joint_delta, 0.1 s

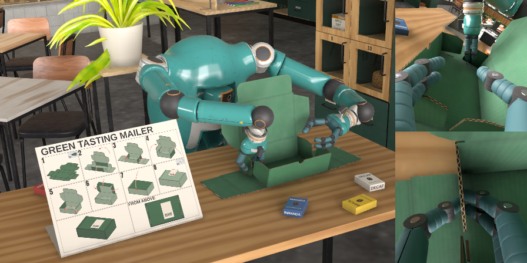R joints 106 36 -72 61 106 -105 -41, 522 -80 813, -46 1 -89, 0 100 1, 0, tips 0 -5 144, 12 8 145, -12 9 147. L joints 61 60 -28 81 142 -64 32, 570 146 894, 7 -98 -17, -91 -13 40, 46, tips 0 30 145, 12 -29 147, -12 -35 147. Torso joints 374. Base. Camera 2121 -964 1608, -86 38 -34, 42 90 -5

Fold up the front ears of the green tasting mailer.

R496501497505494507500501t500521488i500480491m500480490 L529500481486481528551498t500500500i500500499m500505500 B500500500
